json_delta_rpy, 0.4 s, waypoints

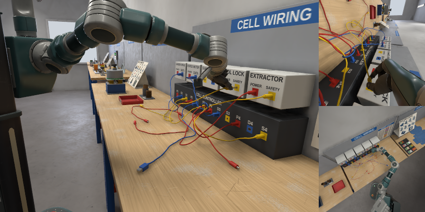R 338 -734 209, 59 -53 -61, 67 74 1, 2, tips 15 35 125, 16 57 127, 6 46 62, -10 43 55, -22 42 51. Base. Camera -490 -848 339, 87 42 -25, 44 -90 1

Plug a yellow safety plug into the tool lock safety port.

{"arm": {"position": {"x": 7.1, "y": -6.7, "z": 0.2}, "rotation": {"roll": 0.0, "pitch": 0.0, "yaw": 0.1}, "grip": 0.00, "thumb": {"thumb_x": 0.4, "thumb_y": 21.0, "thumb_z": -8.0}, "index": {"index_x": 4.0, "index_y": -22.0, "index_z": -8.0}, "middle": {"middle_x": 0.0, "middle_y": 0.1, "middle_z": 0.0}, "ring": {"ring_x": -0.5, "ring_y": -0.5, "ring_z": 0.5}, "little": {"little_x": 0.3, "little_y": 0.0, "little_z": 0.2}}}
